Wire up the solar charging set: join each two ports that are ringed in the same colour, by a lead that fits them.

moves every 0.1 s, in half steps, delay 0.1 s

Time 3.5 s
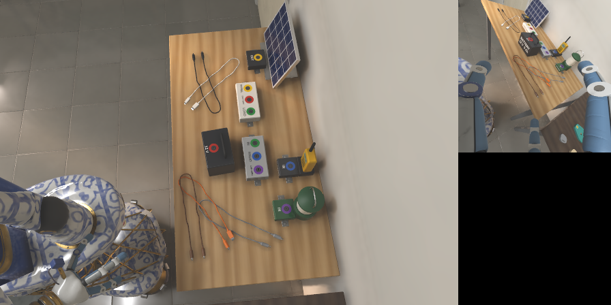C568 R412736268556548567576502435142t500418647i571541647m429541647e341668289

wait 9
R502498500500500502500
R505496505498502510500t500506500i495497500m505497500
R511492513498504518500t500512500i490494500m510494500
R520490521497506530500t500511500i490494500m510494500
R530492530495508540500t500509499i491495499m509495499
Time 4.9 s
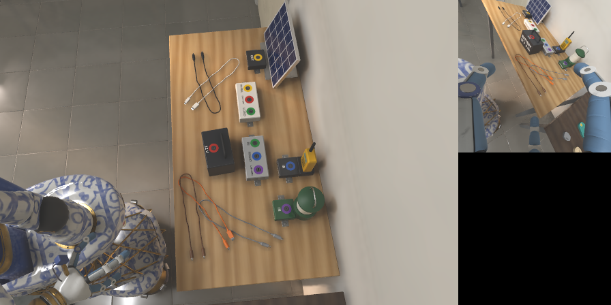C568 R414735270551556565574511433126t500429647i562535647m438535647e339669291

R543494545493514546500t500506500i491495500m509495500
R552494560493518546500t500505500i490495500m510495500
R563494571492522541500t500506500i490494500m510494500
R572498579492524535500t500507500i490494500m510494500
R576502586493526529500t500508500i490494500m510494500
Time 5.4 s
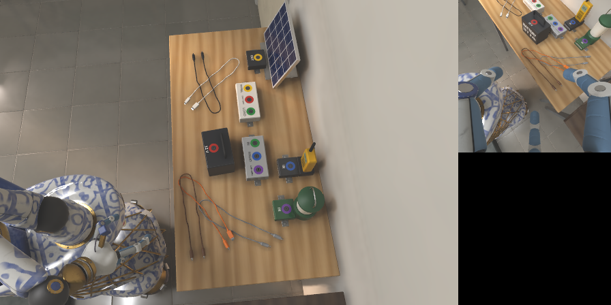C568 R428735286533578553553531421098t500439647i548528647m452528647e340668295

R578506588495528521500t500508500i490494499m510494499
R580508589494530515500t500508500i490494495m510494495
R578510588496530509500t500508500i490494491m510494491
R579512591497532503500t500508500i489494487m511494487
R577516590499532498500t500510497i490494490m510494490
